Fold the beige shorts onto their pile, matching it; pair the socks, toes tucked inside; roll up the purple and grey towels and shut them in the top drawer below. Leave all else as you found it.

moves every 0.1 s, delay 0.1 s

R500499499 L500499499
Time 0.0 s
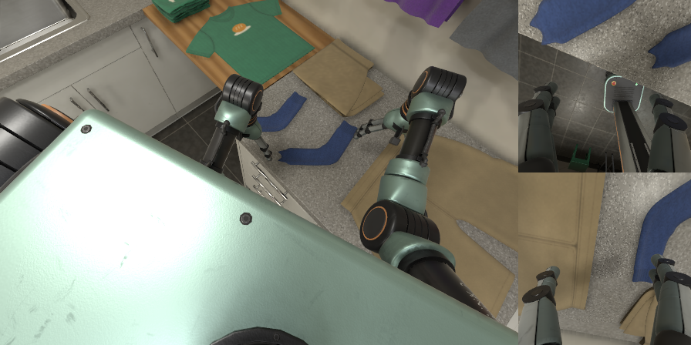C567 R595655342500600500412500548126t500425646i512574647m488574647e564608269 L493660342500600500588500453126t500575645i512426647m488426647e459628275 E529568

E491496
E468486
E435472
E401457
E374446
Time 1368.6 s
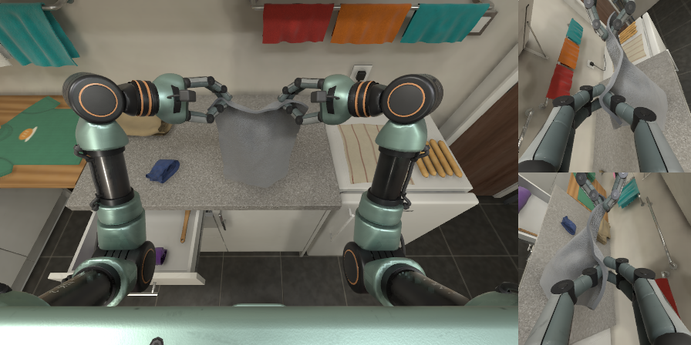C555 R518584359428546552499425566000t500492647i512506648m488506647e559620281 L482584359572545553501575434000t500506647i512493648m488492647e437620280 E500556

hold
hold
hold
hold
hold
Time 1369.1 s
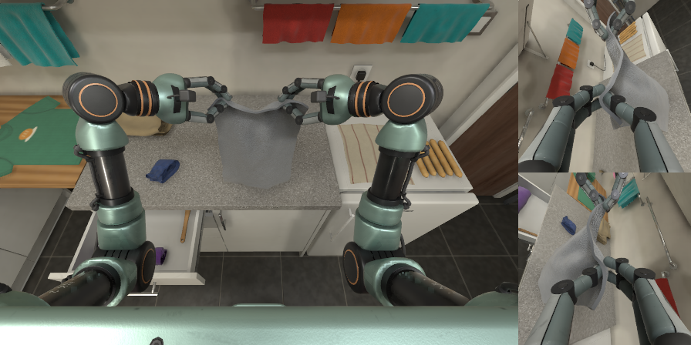C555 R518584359428546552499425566000t500492647i512506648m488506647e559620281 L482584359572545553501575434000t500506647i512493648m488492647e437620280 E500556

hold
hold
hold
hold
hold
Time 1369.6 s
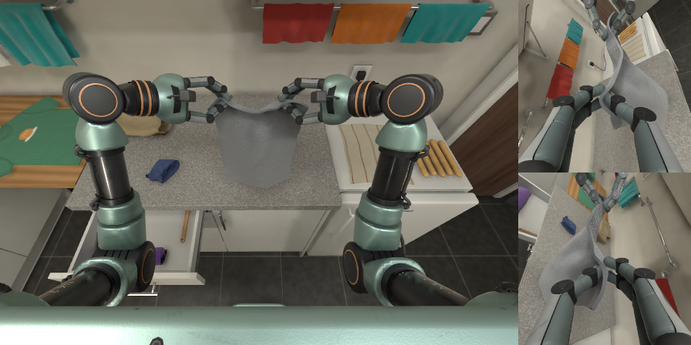C555 R518584359428546552499425566000t500492647i512506648m488506647e559620281 L482584359572545553501575434000t500506647i512493648m488492647e437620280 E500556

hold
hold
hold
hold
hold
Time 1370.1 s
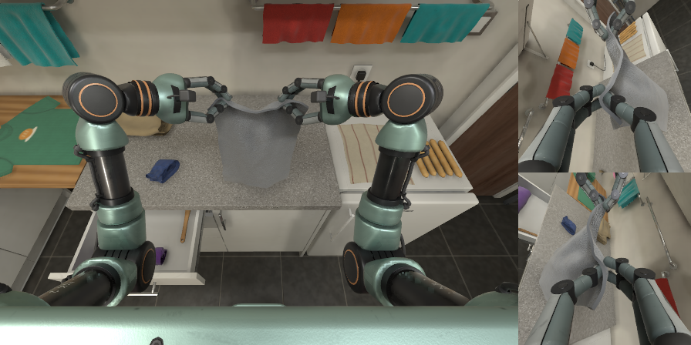C555 R518584359428546552499425566000t500492647i512506648m488506647e559620281 L482584359572545553501575434000t500506647i512493648m488492647e437620280 E500556

hold
hold
hold
hold
hold
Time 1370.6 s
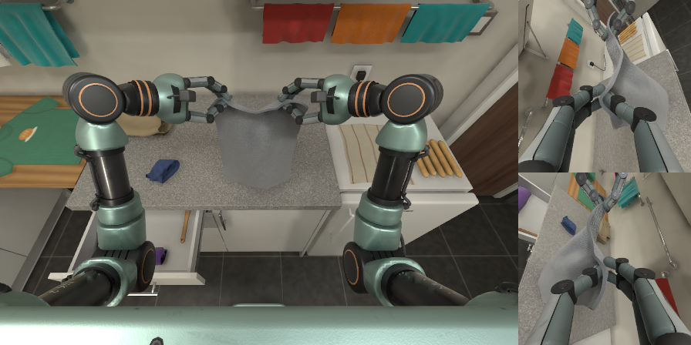C555 R518584359428546552499425566000t500492647i512506648m488506647e559620281 L482584359572545553501575434000t500506647i512493648m488492647e437620280 E500556

hold
hold
hold
hold
hold
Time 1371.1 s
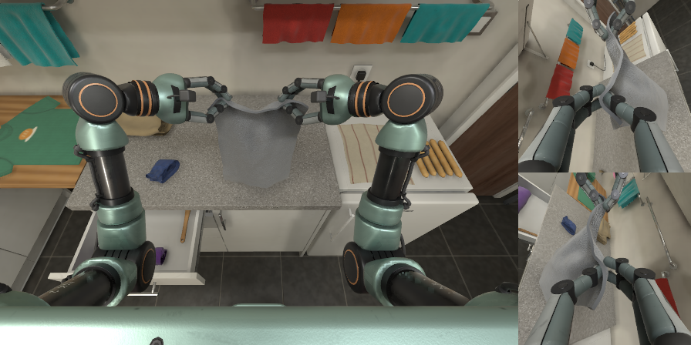C555 R518584359428546552499425566000t500492647i512506648m488506647e559620281 L482584359572545553501575434000t500506647i512493648m488492647e437620280 E500556

hold
R500502500 L500503500500499501500
R501507502 L500507502
R501511505500501499500 L501511504500499501500
R501513507500502499500 L501513507500499501500
R501514510500502499500 L501513510500499501500
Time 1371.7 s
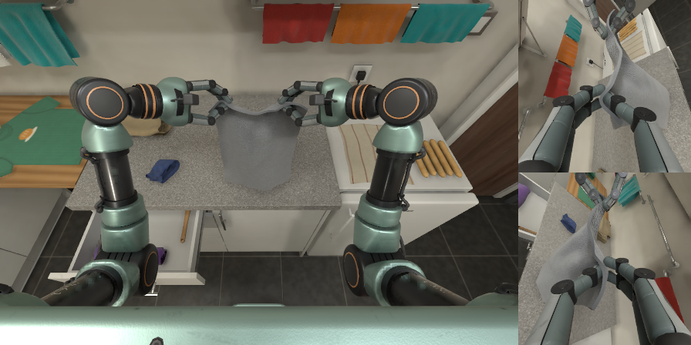C555 R518588362429546553500425566000t500492647i512506648m488506647e558621279 L482588361570547554501575434000t500506647i512493648m488492647e439621278 E500556

R501513511 L501512511500498501500
R501511512500501498500 L501511512500498501500
R502509513 L502510513500499501500
R501507514499502499500 L501507514500499501500
R501507515 L501506515499499501500
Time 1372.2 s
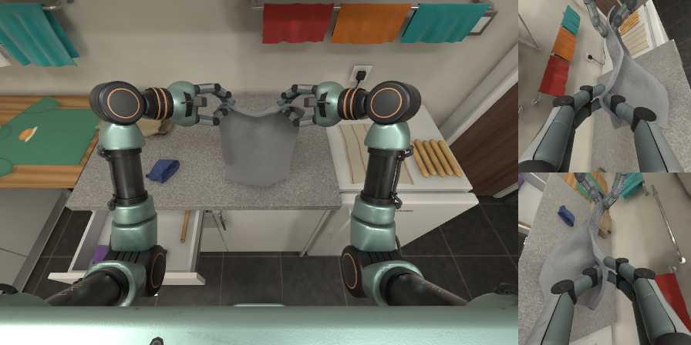C555 R519595370431549554500425567000t500492647i512506648m488506647e558621280 L482594369568548555501575434000t500506647i512493648m488492647e442621279 E500556

R500507516500501499500 L500507516499499501500
R501507516500501499500 L501507516500499501500
R501506515499501499500 L501507514500498501500
R501507514499502499500 L501507514499498502500
R500507514500502498500 L501507514499498502500
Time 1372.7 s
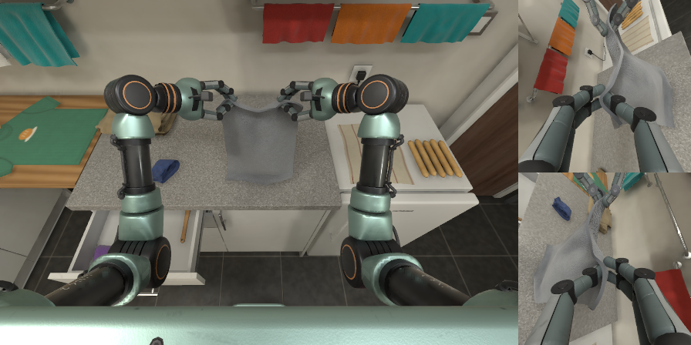C555 R519598378433550555499426567000t500492647i512506648m488506647e558619283 L482599377566550556501574433000t500506647i512493648m488492647e445619282 E500556

R500508514500502498500 L501507514499498502500
R500508514499502498500 L500508514499498502500
R500508514499502498500 L500508514500498502500
R500508514499502498500 L501509515500498501500
R501509513499502499500 L501509514499498501500
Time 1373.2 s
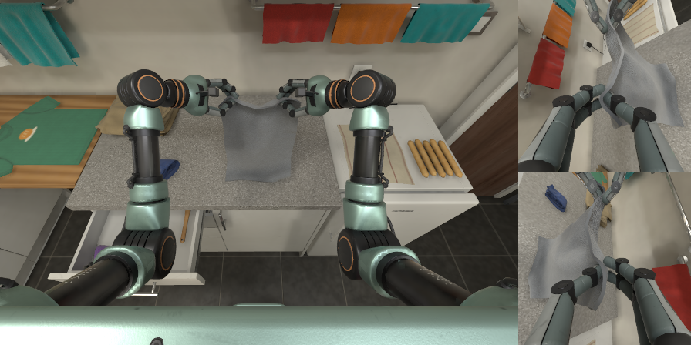C555 R519604386437554556499427569000t500492647i512506648m488506647e556616287 L483604386563553557501573431000t500506647i512493648m488492647e447616286 E500556

R501508514499502499500 L500508514499498502500
R501508514500502498500 L500507513499498502500
R500506510 L501506510
R500504506500501499500 L501504506500499501500
R500501502 L500501502
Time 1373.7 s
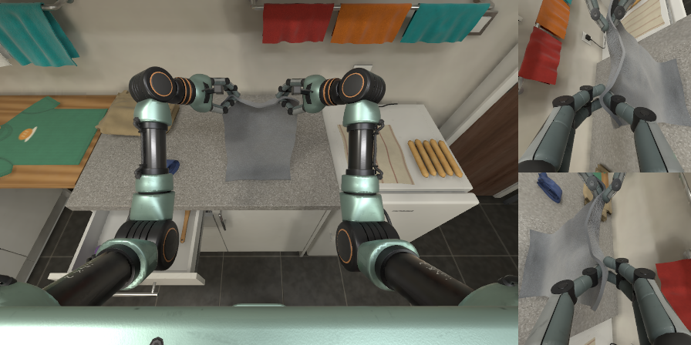C555 R519608392439555557499428569000t500492647i512506648m488506647e556614289 L483608392560556558500572430000t500506647i512493648m488492647e448614289 E500556

hold
hold
L500499498
hold
hold
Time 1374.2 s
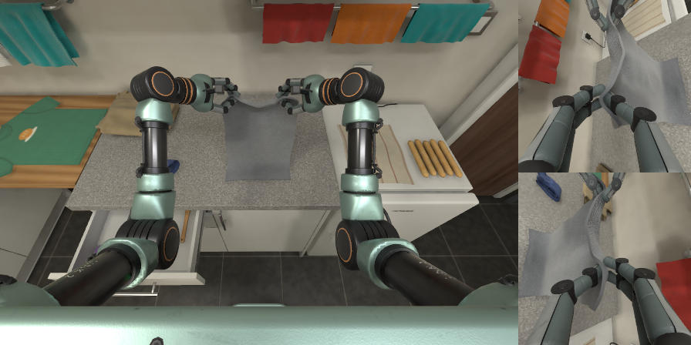C555 R519608393439555557499428569000t500492647i512506648m488506647e555614290 L483608392560556558500572430000t500506647i512493648m488492647e448614289 E500556

hold
hold
hold
hold
hold
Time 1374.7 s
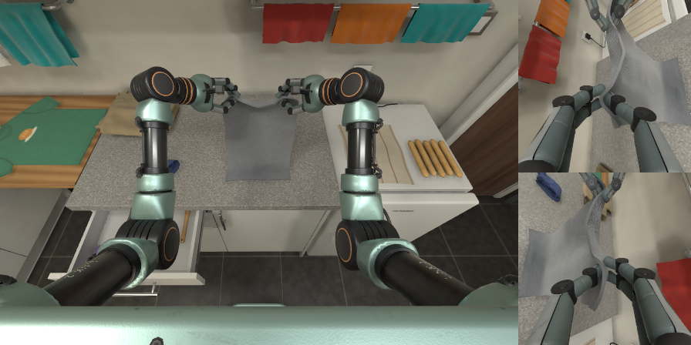C555 R519608393439555557499428569000t500492647i512506648m488506647e555614290 L483608392560556558500572430000t500506647i512493648m488492647e448614289 E500556

hold
hold
hold
hold
hold
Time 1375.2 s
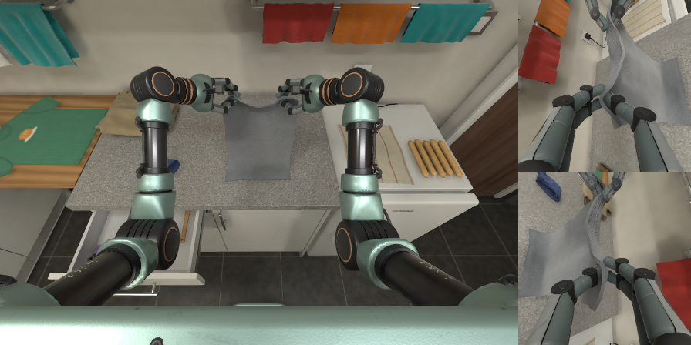C555 R519608393439555557499428569000t500492647i512506648m488506647e555614289 L483608392560556558500572430000t500506647i512493648m488492647e448614289 E500556

hold
hold
hold
hold
R500501499 L500501499
R500507499e501507502 L500507499e500507501
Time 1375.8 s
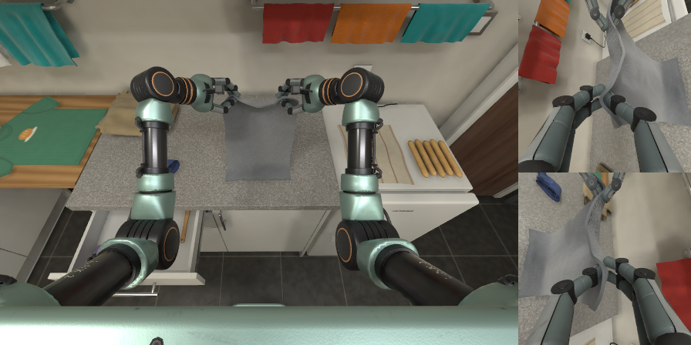C555 R519608393439555557499428569000t500492647i512506648m488506647e555614289 L483608392560556558500572430000t500506647i512493648m488492647e448614289 E500556

R500516499e501516502 L500516498e500516501
R501523499e501522501 L500523498e500522501
R500526499e501523499 L500526499e500523499
R500525498e500522499 L500525499e500522500
R500521498e500521501 L500521499e500521501
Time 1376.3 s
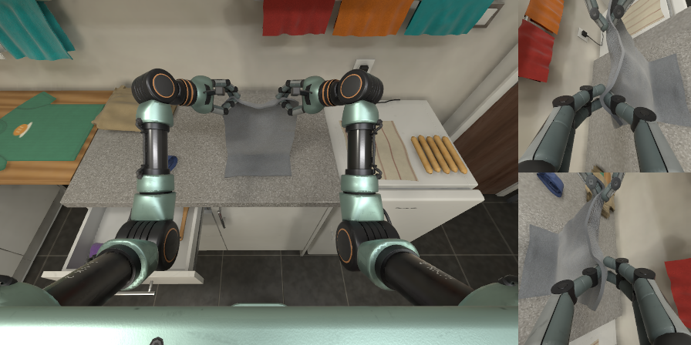C555 R519610393439556557499428569000t500492647i512506648m488506647e556616289 L483610392560556558500572430000t500506647i512493648m488492647e448616288 E500556

R500518498e500520502 L500518499e500520502
R500517499e500520503 L500517499e500520502
R500514499e500519504 L500514499e500519504
R500507499e500511504 L500507499e500512504
hold
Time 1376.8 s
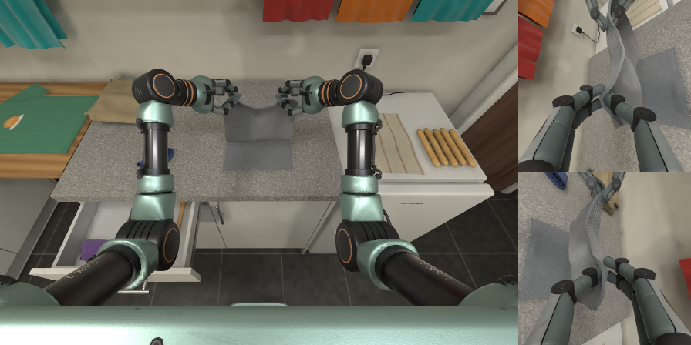C555 R519608393439556557499428569000t500492647i512506648m488506647e556615290 L483608393560556558500572430000t500506647i512493648m488492647e448614289 E500556

hold
hold
hold
hold
hold
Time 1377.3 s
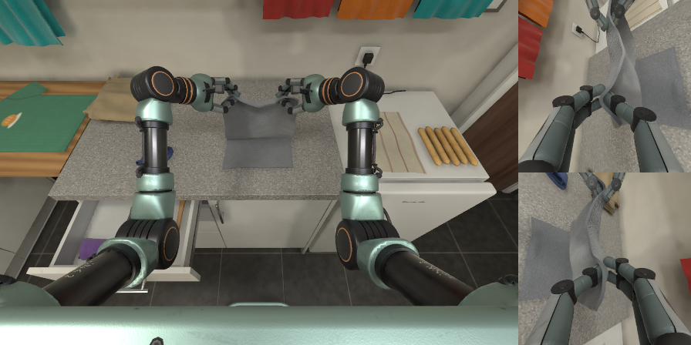C555 R519608393439555557499428569000t500492647i512506648m488506647e555614290 L483608393560556558500572430000t500506647i512493648m488492647e448614289 E500556

hold
hold
B506500500
B517500500
B531500501
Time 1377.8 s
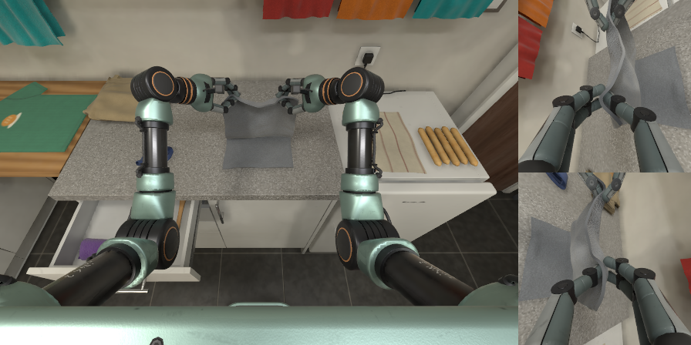C554 R519607394439555557499428569000t500492647i512506648m488506647e555614292 L483607393560555558500572431000t500506647i512493648m488492647e448614292 E500556

B542500501
B550500501
B553500501
B551500501
B545499501
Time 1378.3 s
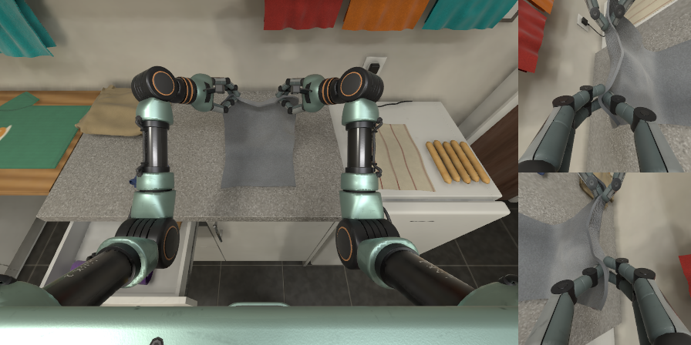C555 R519608393439556557499428570000t500492647i512506648m488506647e555614292 L483608393560556558500572430000t500506647i512493648m488492647e448614291 E500556

B534499501
B523500500
hold
hold
hold
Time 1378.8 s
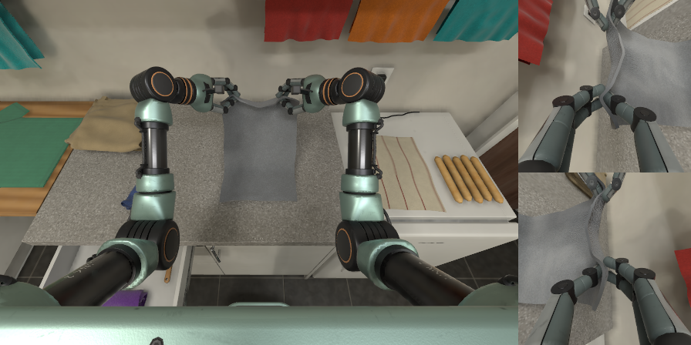C555 R519608392439556557499428570000t500492647i512506648m488506647e555614287 L483608391560556558500572430000t500506647i512493648m488492647e448614287 E500556

hold
hold
hold
hold
hold
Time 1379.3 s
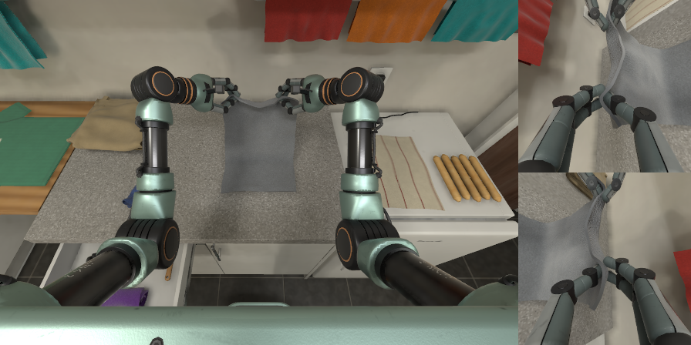C555 R519608393439556557499428570000t500492647i512506648m488506647e555614290 L483608393560556558500572430000t500506647i512493648m488492647e448614289 E500556

hold
hold
hold
hold
hold
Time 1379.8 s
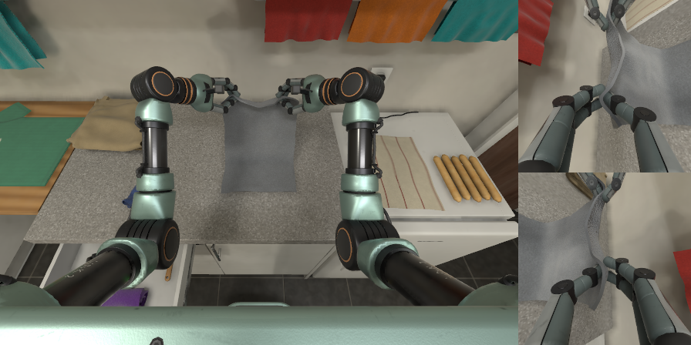C555 R519608393439555557499428569000t500492647i512506648m488506647e555614290 L483608393560556558500572430000t500506647i512493648m488492647e448614289 E500556

hold
hold
hold
hold
hold
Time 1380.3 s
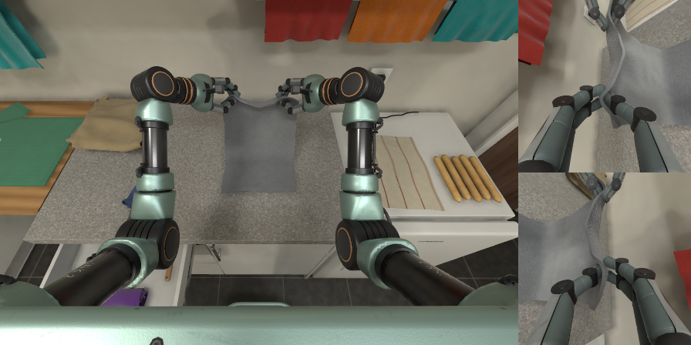C555 R519608393439555557499428569000t500492647i512506648m488506647e555614290 L483608393560556558500572430000t500506647i512493648m488492647e448614289 E500556

hold
R500503501 L500503501
R500508502500501499500 L500508502500499501500
R500513504 L499513504
R500516504500502499500 L499516505500498501500
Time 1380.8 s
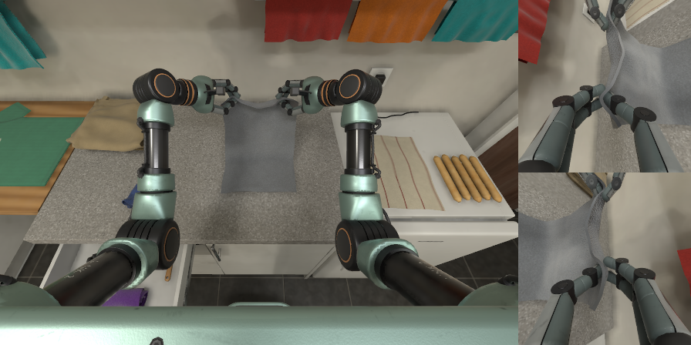C555 R519611394440556557499428569000t500492647i512506648m488506647e555614289 L483611394559556558500572430000t500506647i512493648m488492647e449614289 E500556

R500518505500502498500 L499518506500498502500
R500518506500502498500 L500518506
R500517506500502498500 L499518506501499502500
R500517505500502498500 L499518505501498502500
R499514504 L500514504
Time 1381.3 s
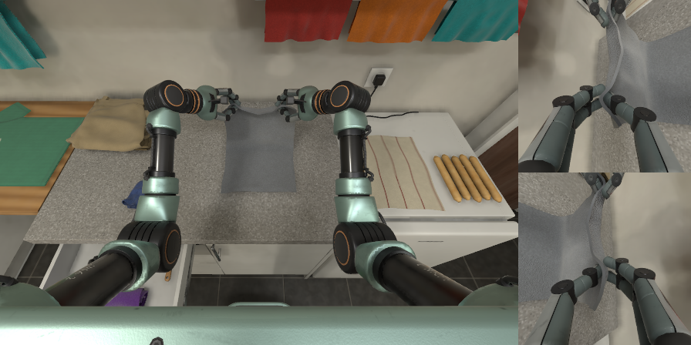C555 R519621398444558559499428570000t500492647i512506648m488506647e554615288 L482621397555558560500572431000t500506646i512493648m488492647e449615287 E500556

R500509502501501499500 L500509502500499501500
R500504500
R500501499500501500500 L500500499
hold
hold
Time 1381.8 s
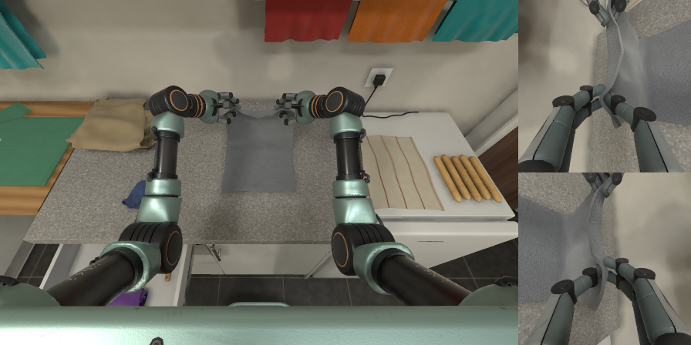C555 R519624399445558560500428569000t500492647i512506648m488506647e553615288 L482624398554558560500572431000t500506646i512493648m488492647e450615287 E500556

hold
hold
R500498499
hold
R501498499
hold
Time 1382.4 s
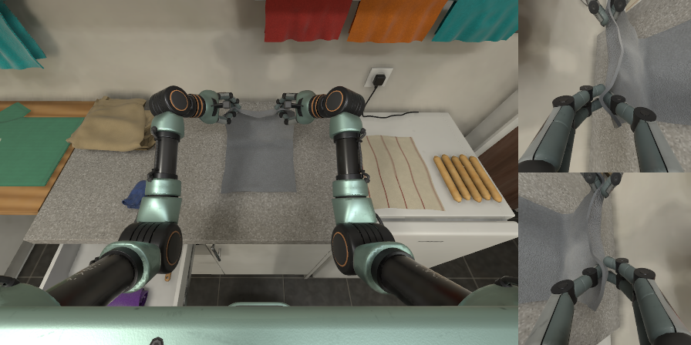C555 R519624399445558560500428570000t500492647i512506648m488506647e553615288 L482624398554558560500572431000t500506646i512493648m488492647e450615287 E500556

hold
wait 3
B504500500
B514501500
B526502500
B531502500
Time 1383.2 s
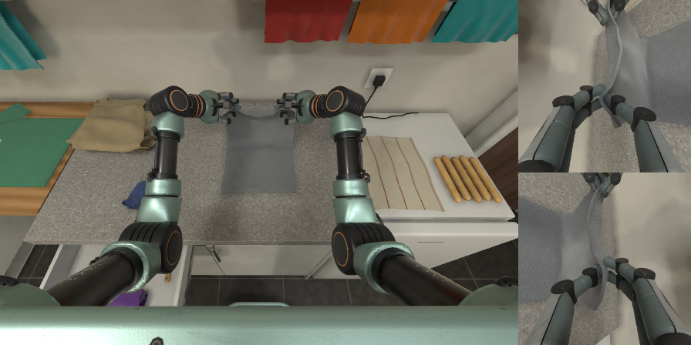C554 R519623400445558560500428569000t500492647i512506648m488506647e553615292 L482623399554558561500572431000t500506646i512493648m488492647e449615292 E500556

B524501500
hold
hold
hold
L500494492
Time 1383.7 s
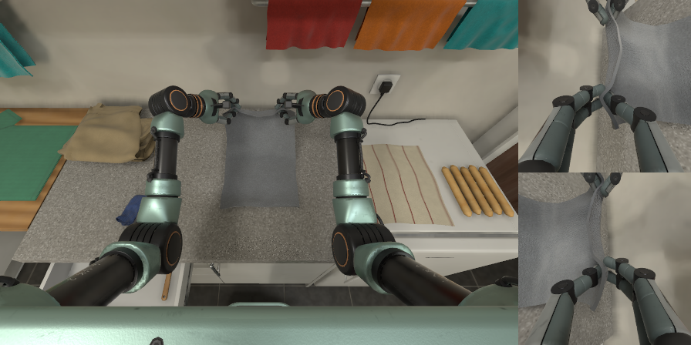C555 R519624397445558560500428570000t500492647i512506648m488506647e553615285 L482624397554558560500572430000t500506646i512493648m488492647e450615285 E500556

hold
hold
hold
hold
R500496495
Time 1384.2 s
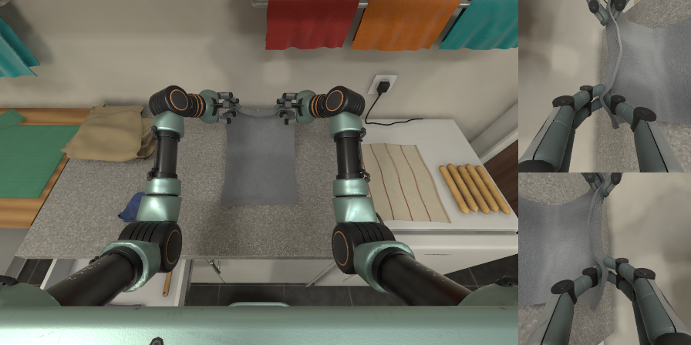C555 R519624399445559560500428570000t500492647i512506648m488506647e554615287 L482624398554558560500572430000t500506646i512493648m488492647e450615286 E500556

hold
hold
hold
hold
hold
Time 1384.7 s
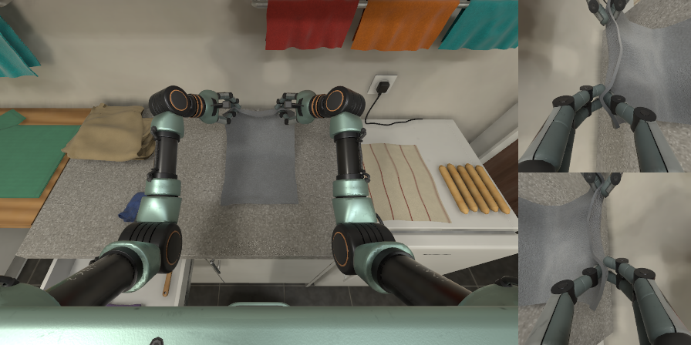C555 R519624399445558560500428570000t500492647i512506648m488506647e553615288 L482624399554558560500572431000t500506646i512493648m488492647e450615288 E500556

hold
hold
hold
hold
R500502501 L500502501
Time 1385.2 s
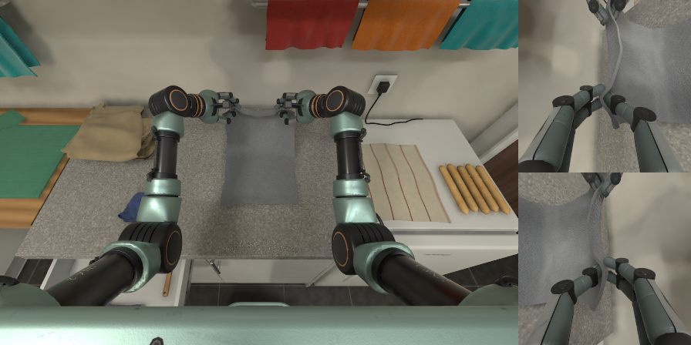C555 R519624399445558560500428569000t500492647i512506648m488506647e553615288 L482624399554558560500572431000t500506646i512493648m488492647e450615288 E500556

R500505503 L500505503
R500508505501501499500 L500508505501499501500
R500509506 L500510506
R500510507 L500510506
R500511507501501499500 L500510506501499501500
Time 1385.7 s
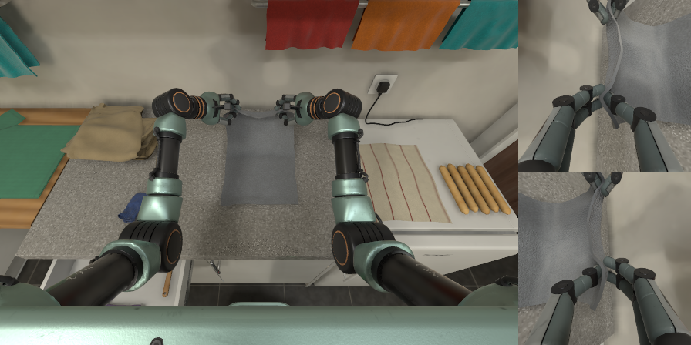C555 R519628401446558561500428569000t500492647i512506648m488506647e554614289 L482628401553558561500572431000t500506646i512493648m488492647e450614288 E500556

R499511507 L500511507
R499511507501501499500 L500511507501499501500
R500511507 L499511507501499501500
R500512506501501499500 L500511506501499501500
R500511507502501499500 L500511506501499501500
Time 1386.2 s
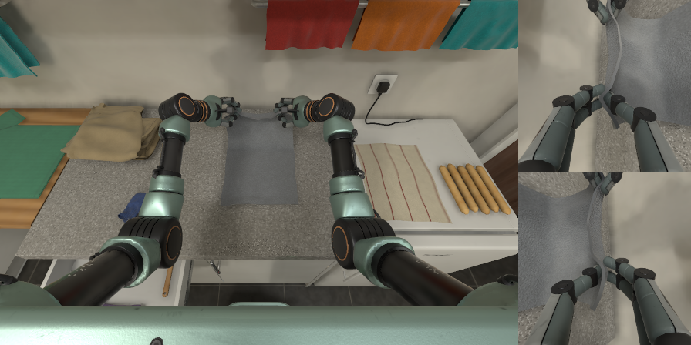C555 R519635406448558563500427568000t500492647i512506648m488506647e553613291 L482635406551558563500573432000t500506646i512493648m488492647e450613290 E500556

R500510507502501499500 L500510506502499501500
R500510507 L500510507502498501500
R500511506501502499500 L500511507
R500511506502502499500 L501511507501499501500
R499511507 L500511506501499501500
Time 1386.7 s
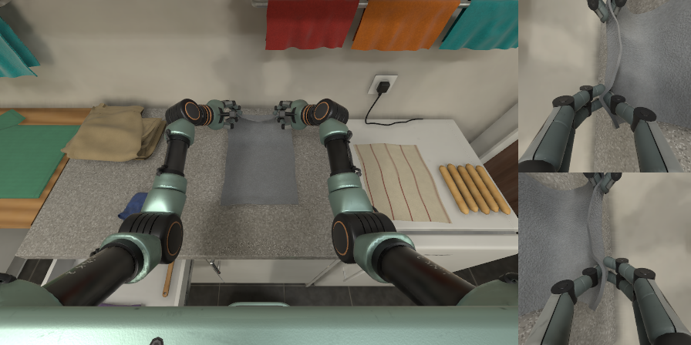C555 R519641410450558565500425566000t500492647i512506648m488506647e553612292 L481641410549558565500575434000t500506646i512493648m488492647e450612292 E500556

R500510508501501499500 L500509507502499501500
R500510508 L500510508
R500510508501500500500 L500510508
R500510508 L500510508
R501511506501500500500 L500511505501500500500
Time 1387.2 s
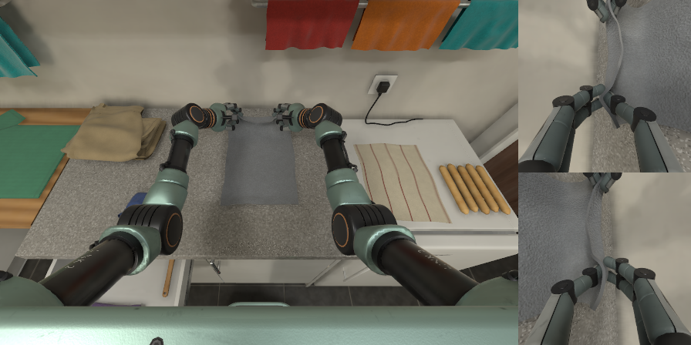C555 R519647415451557566500424565000t500492647i512506648m488506647e554608297 L482647414548557567500576435000t500506646i512493648m488492647e450608296 E500556

R500512504 L500512503
R500513500 L499513500
R500512498 L499512499
R500510498 L500510498
R500506498 L500506498
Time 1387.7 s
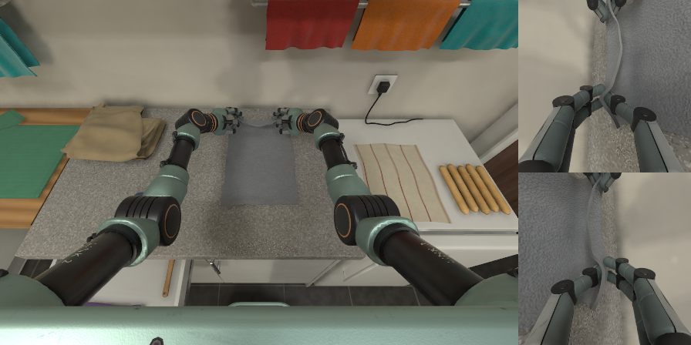C555 R519654417451556567500424565000t500492647i512506648m488506647e554606299 L481654416548556567500577436000t500506646i512493648m488492647e449606298 E500556

R500502498
L500500498
hold
hold
hold
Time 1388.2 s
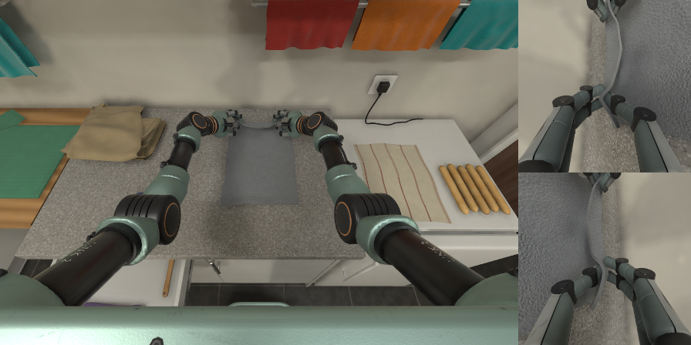C555 R519655417451556567500424565000t500492647i512506648m488506647e554605300 L482655416548556567500577436000t500506646i512493648m488492647e449606298 E500556

hold
L500498499
L500497499
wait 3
R500500498 L500500497
R500502497 L500502497499500500500
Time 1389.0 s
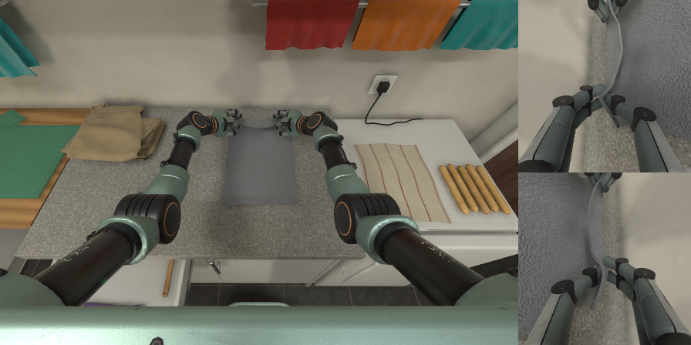C555 R519655417451556567500424565000t500492647i512506648m488506647e554605300 L482655416548556567500577436000t500506646i512493648m488492647e449606298 E500556

R500504495499500500500 L500504496498500500500
R500505494497500500500 L500504496498500500500
R500505494497500500500 L500505495498500500500
R500505494497500500500 L500505495497500500500
R500505493497500500500 L500505494497500500500
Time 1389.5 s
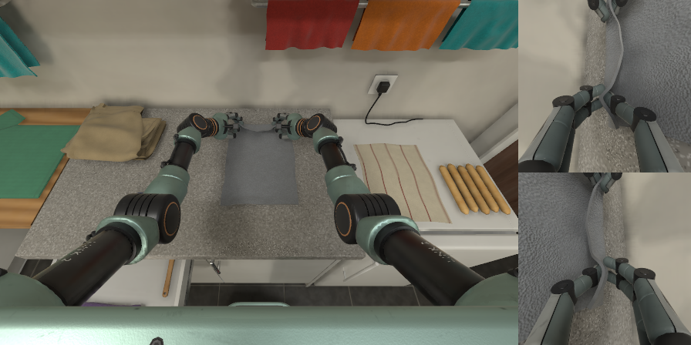C555 R519658415451559564500426568000t500492647i512506648m488506647e554606299 L482658415548559565500574433000t500506646i512493648m488492647e449605299 E500556

R501504492497500500500 L500504494497500500500
R501504492497500500500 L500504492497500500500
R500503492497500500500 L500502492497500500500
R499501493498500500500 L500502493497500500500
R499500495499500500500 L500500495
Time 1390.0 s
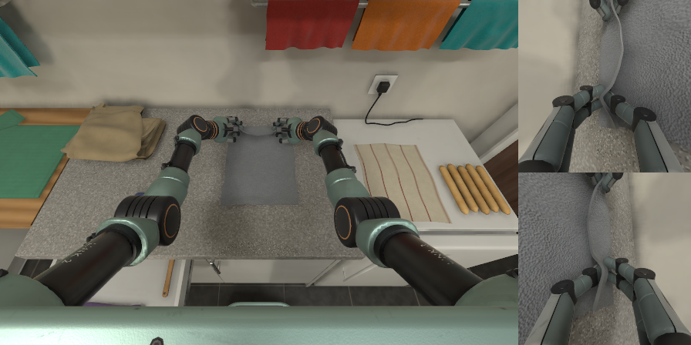C555 R519661412451562561500430571000t500492647i512506648m488506647e554607298 L482661412548563561500570428000t500506646i512493648m488492647e449606298 E500556

R500500497499500500500
hold
hold
hold
R500498499 L500498500
R500498501 L500498501
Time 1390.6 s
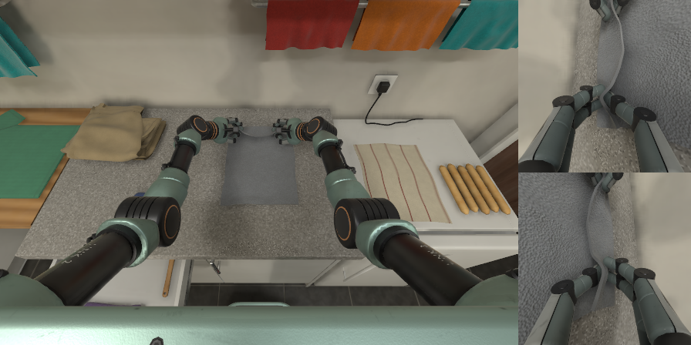C555 R519661411451563561500431572000t500492647i512506648m488506647e554607298 L482661412548563561500570428000t500506646i512493648m488492647e449606298 E500556

R500498502 L500499502
R500498502 L500499502
R500499501 L500499502
R501498501 L500498502
hold
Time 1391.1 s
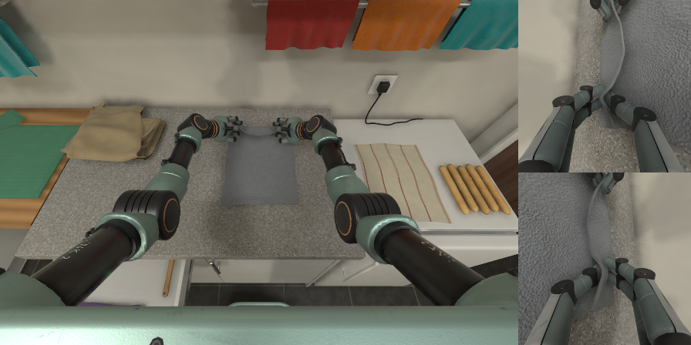C555 R519661413451563561500431572000t500492647i512506648m488506647e554605300 L482661414548563561500570428000t500506646i512493648m488492647e449604300 E500556

R500498499
hold
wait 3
R500497498t500516491i500487493m500489494 L500497498t500484492i500512494m500511495
R500496498t500503496i500499497m500500498 L500496498499500500500t500498496i500501497m500501497
R500496498499500500500t500489499i500512499m500512500 L500496498t500513499i500488499m500490499
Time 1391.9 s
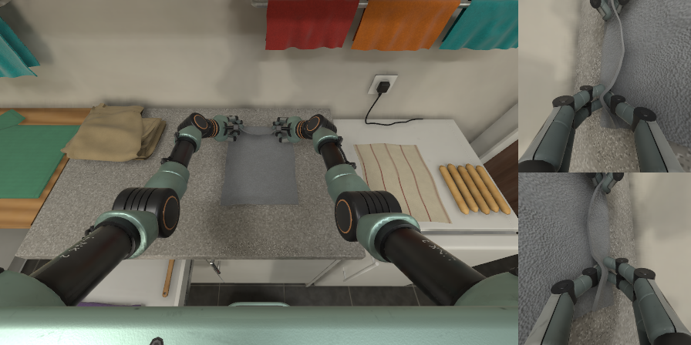C555 R519661413451563561500431572000t500492646i512506648m488506647e554605300 L482661414548563561500570428000t500506646i512493648m488491647e449603301 E500556

R500496497t500484499i500517499m500516500 L500495498t500518499i500485499m500486500
R500495497t500483500i500517500m500516500 L500495497t500518500i500484500m500486501
R500496497t500491500i500509500m500509500 L500496496499500500500t500509500i500492500
R500495497499500500500t500497500 L500496496m500497500
R500496496m500501500 L500496497
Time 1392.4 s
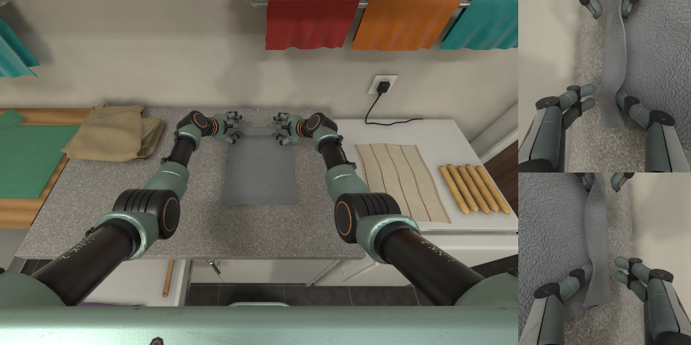C555 R519660413451563560500431573031t500475645i512523646m488523646e554605300 L481659413548564560500568427030t500524645i512477646m488477647e449604300 E500556

R500496496t500501500 L500496496499500500500
R500497496 L500496496
R500497496499500500500 L500496496
R500497495 L500497495
R500497494 L500497494499500500500
